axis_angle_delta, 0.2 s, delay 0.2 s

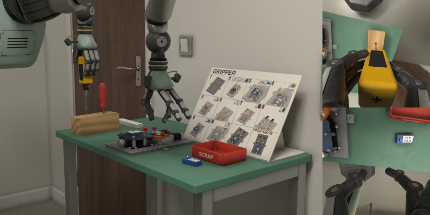R 440 -260 144, -1 0 -100, 15 -99 0, 35, tips 0 -27 145, 23 102 129, 0 26 147, -23 102 129. L 485 244 250, -2 0 -100, -9 100 0, 36, tips 0 27 144, 23 -23 146, 0 -26 146, -23 -24 146. Base. Camera -473 -1365 414, 63 76 -17, 77 -64 0

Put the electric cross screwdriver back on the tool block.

right position: 0.0 0.0 0.0; gripper: 3.5; thumb: 0.0 -0.1 0.1; index: 0.0 0.0 0.0; middle: 0.0 0.0 0.0; ring: 0.0 0.0 0.0
left position: -0.1 -0.1 -1.8; rotation: 0.51 0.86 0.06 0.6; gripper: 2.1; thumb: 0.0 -2.7 -1.1; index: 0.0 1.5 -0.5; middle: 0.0 1.7 -0.5; ring: 0.0 1.5 -0.5
base: 0.0 0.0 0.0
